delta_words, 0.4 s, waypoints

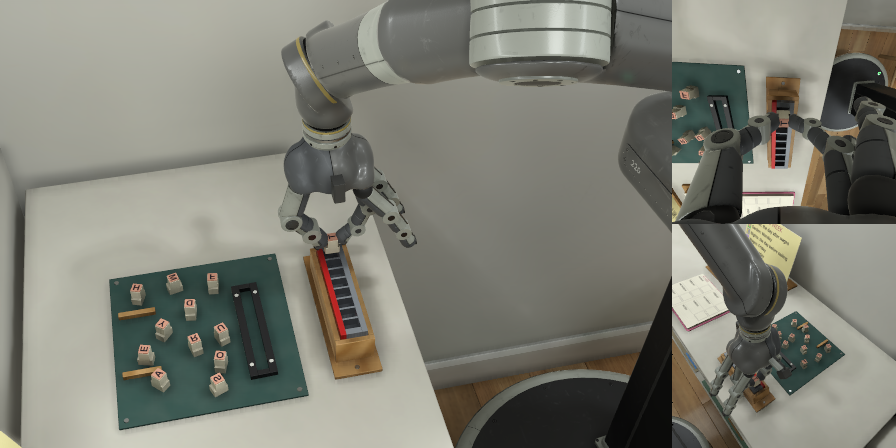R 0 907 861, 3 100 1, 98 -3 22, 9, tips 0 -17 175, 30 99 175, 0 15 177, -30 99 175. Camera 1001, 0 72 70, 100 -1 0

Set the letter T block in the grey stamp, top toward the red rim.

R down 9 close 9t500510496i500500500m500484494r500500500
